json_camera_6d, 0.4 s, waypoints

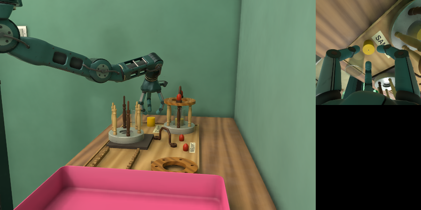R -32 27 1348, 0 98 20, 21 20 -96, 49, tips 0 -33 152, 29 16 153, -28 16 152. Base. Camera 387, 1 -98 -21
{"arm": {"position": [-0.032, 0.027, 1.348], "rotation": [0.979, -0.041, 0.202, 0.206, 0.196, -0.959], "gripper": 0.049, "thumb": [0.000, -0.033, 0.152], "index": [0.029, 0.016, 0.153], "middle": [-0.028, 0.016, 0.152]}, "base": [0.000, 0.000, 0.000]}

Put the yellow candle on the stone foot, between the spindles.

{"arm": {"position": [-0.033, 0.063, 1.354], "rotation": [0.978, -0.033, 0.204, 0.206, 0.209, -0.956], "gripper": 0.049, "thumb": [0.000, -0.033, 0.152], "index": [0.028, 0.016, 0.152], "middle": [-0.029, 0.017, 0.152]}, "base": [0.000, 0.000, 0.000]}
